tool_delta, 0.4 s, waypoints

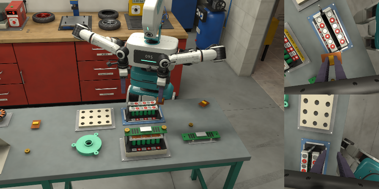R -84 948 1374, 1 100 -1, -15 1 99, 38. L 147 934 1265, 0 100 0, 17 0 99, 17. Base. Camera 1094, 2 58 81, 100 -4 0

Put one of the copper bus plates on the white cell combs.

R568533488499501500500 L554529528500500472492 B500500500
